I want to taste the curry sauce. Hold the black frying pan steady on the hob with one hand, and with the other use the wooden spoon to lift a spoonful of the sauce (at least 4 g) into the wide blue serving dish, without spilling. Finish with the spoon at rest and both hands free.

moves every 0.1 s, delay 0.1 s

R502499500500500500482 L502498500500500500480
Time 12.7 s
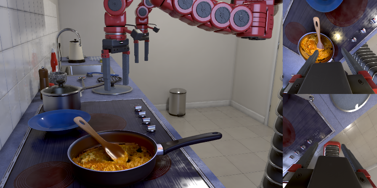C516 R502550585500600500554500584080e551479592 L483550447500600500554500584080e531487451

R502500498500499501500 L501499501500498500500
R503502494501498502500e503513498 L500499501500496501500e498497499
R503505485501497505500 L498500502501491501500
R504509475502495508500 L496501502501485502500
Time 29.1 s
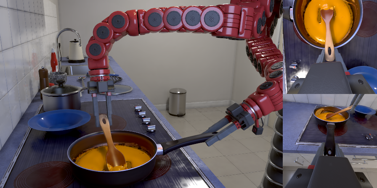C516 R548587429417553485483500598033e621539486 L473584443509596474406500466029e513501466

Re499497498 L507515484487500496500e491516514
L504513491486500496500
L502510495487501496500
L502506498488501497500
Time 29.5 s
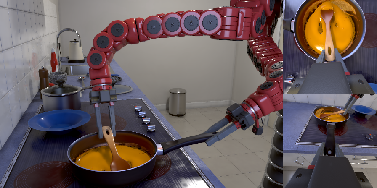C516 R548587429417553485483500598033e621538485 L475589437514591461406500466029e510506471

L503504498488500496500
L503504499488500496500
L502503498487500496500
L501501498487501496500
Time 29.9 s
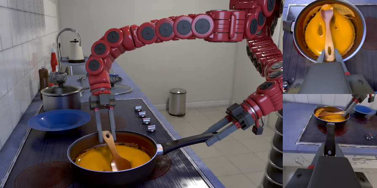C516 R548587429417553485482500598033e621538485 L475592437518584449406500466029e507511478

L502496499487501496500
L504493500486502496500
L505486502484506496500
L506481504482509495500
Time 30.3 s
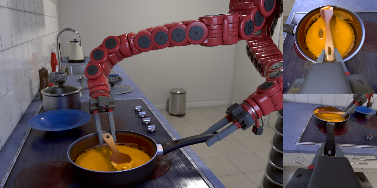C516 R548587429417553485482500598033e621538485 L476591436521574437405500468029e505516485

L507476507484512496500
L510475508487512497500
L510477505492511498500
L509483503495508498500
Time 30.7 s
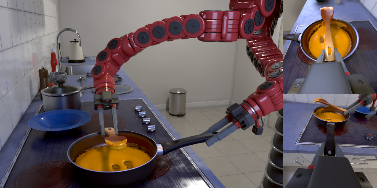C516 R548587429417553485482500598033e621538485 L478584438514561422402499482029e508509493

L505490502
L504496502
hold
hold
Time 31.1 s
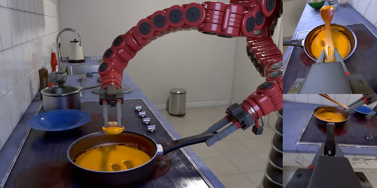C516 R548587429417553485482500598033e621538486 L479581439510558419401500487029e509507495

hold
hold
hold
hold
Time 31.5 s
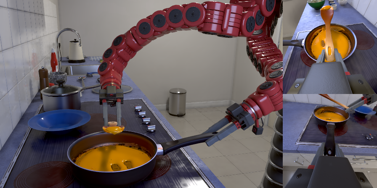C516 R548587429417553485482500598033e621538485 L479581439510558420401500487029e509507495

hold
hold
hold
hold
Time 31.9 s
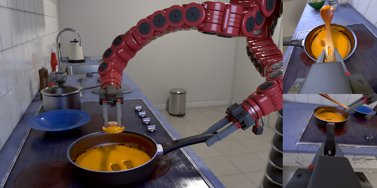C516 R548587429417553485482500598033e621538485 L479581439510558420401500487029e509507495

hold
hold
hold
hold
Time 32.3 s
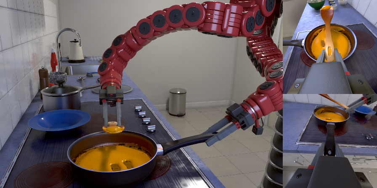C516 R548587429417553485482500598033e621538485 L479581439510558420401500487029e509507495

hold
hold
hold
hold
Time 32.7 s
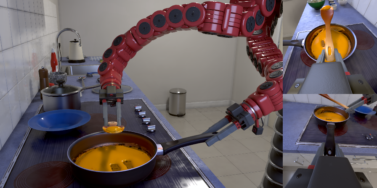C516 R548587429417553485482500598033e621538485 L479581439510558420401500487029e509507495

hold
hold
hold
hold
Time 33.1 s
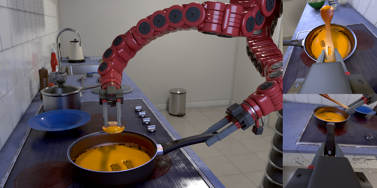C516 R548587429417553485482500598033e621538485 L479581439510558420401500487029e509507495

hold
hold
hold
hold
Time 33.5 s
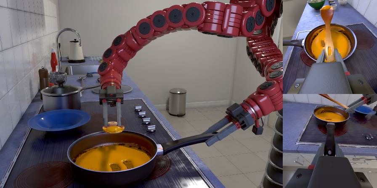C516 R548587429417553485482500598033e621538485 L479581439510558420401500487029e509507495

hold
hold
hold
hold
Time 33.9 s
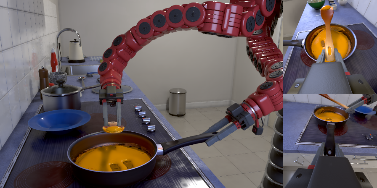C516 R548587429417553485482500598033e621538485 L479581439510558420401500487029e509507495

hold
hold
hold
hold
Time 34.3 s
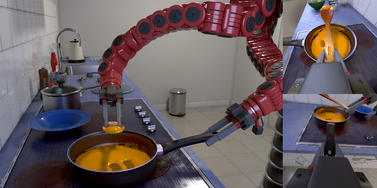C516 R548587429417553485482500598033e621538485 L479581439510558420401500487029e509507495

hold
hold
hold
hold
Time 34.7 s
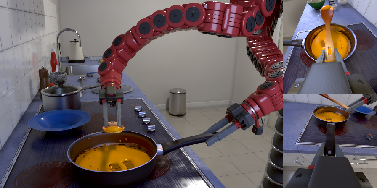C516 R548587429417553485482500598033e621538485 L479581439510558420401500487029e509507495

hold
hold
hold
hold
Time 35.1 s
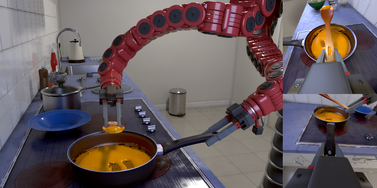C516 R548587429417553485482500598033e621538485 L479581439510558420401500487029e509507495

hold
hold
hold
hold
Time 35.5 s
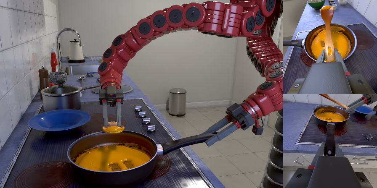C516 R548587429417553485482500598033e621538485 L479581439510558420401500487029e509507495

hold
hold
hold
hold
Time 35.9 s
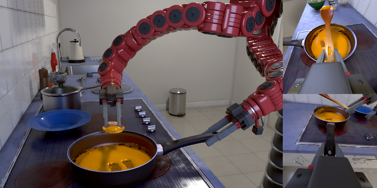C516 R548587429417553485482500598033e621538485 L479581439510558420401500487029e509507495

hold
hold
hold
hold
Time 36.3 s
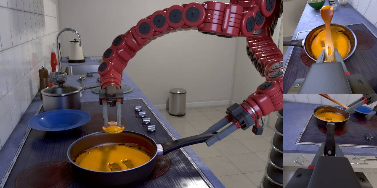C516 R548587429417553485482500598033e621538485 L479581439510558420401500487029e509507495

hold
hold
hold
hold
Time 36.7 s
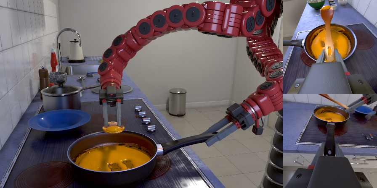C516 R548587429417553485482500598033e621538485 L479581439510558420401500487029e509507495

hold
hold
hold
hold
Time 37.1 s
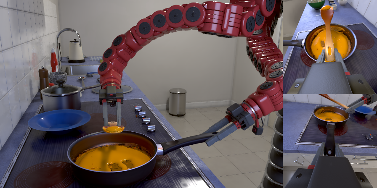C516 R548587429417553485482500598033e621538485 L479581439510558420401500487029e509507495

hold
hold
hold
hold
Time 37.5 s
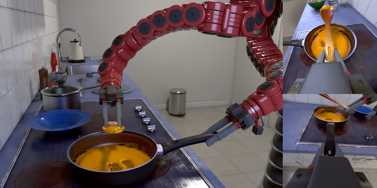C516 R548587429417553485482500598033e621538485 L479581439510558420401500487029e509507495

hold
hold
hold
hold
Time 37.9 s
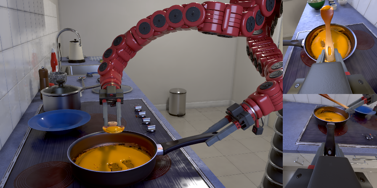C516 R548587429417553485482500598033e621538485 L479581439510558420401500487029e509507495

hold
hold
hold
hold
